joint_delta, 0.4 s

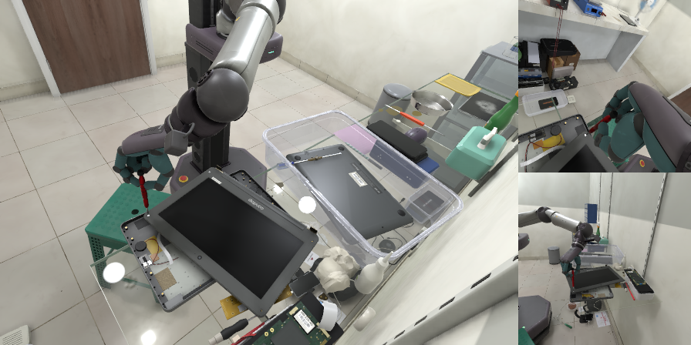R joints 29 77 -47 30 2 77 102, 504 -560 100, 3 -20 -98, -79 -61 10, 1, tips 18 34 107, 19 55 108, 7 45 63, -10 43 57, -22 42 51. Torso joints 692. Camera 878 -664 503, -48 53 -70, 65 75 12

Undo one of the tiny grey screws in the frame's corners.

R502504500495500501502499t501504498i501495497m500500500r500500500l500500500
